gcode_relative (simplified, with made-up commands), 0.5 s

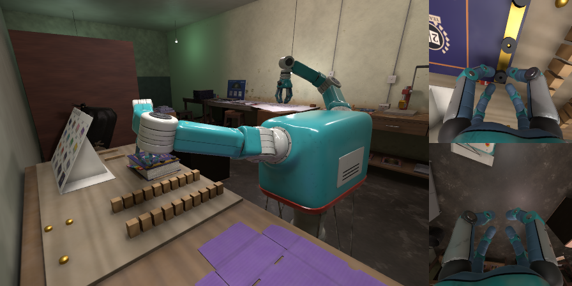R 389 -292 274, 0 -1 -100, 89 -46 0, 28, tips 0 -21 123, 21 0 123, 0 21 124, -21 0 123. L 418 517 92, 0 -1 -100, -46 -89 1, 29, tips 0 21 123, 21 0 123, 0 -21 123, -21 0 123. Base. Camera -369 755 410, 78 -56 -30, -59 -81 -1

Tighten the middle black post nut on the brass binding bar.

T1 G91 G1 X0.0 Y0.0 Z0.0 A0.0 B0.0 C0.0 S28.2
T2 G91 G1 X1.7 Y-13.8 Z9.3 A0.3 B0.5 C57.3 S29.6
